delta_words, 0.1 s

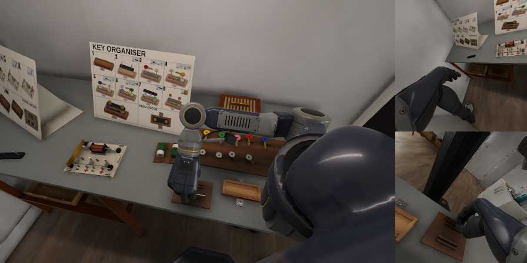R -19 520 201, -1 100 -6, -18 -6 -98, 0, tips 15 39 124, 23 52 125, 6 53 125, -10 42 56, -22 42 51. L -505 242 -29, 0 100 0, 56 0 -83, 96, tips 15 12 123, 21 -106 124, 4 -106 125, -13 -107 122, -28 -104 102. Base. Head -34 50. Camera 566, 0 76 65, 100 0 0

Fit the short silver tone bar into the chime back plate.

R up 5 tipaway 0t501509497i499494498m499495498r500500500l501499501 L right 0 B500500500 E501500
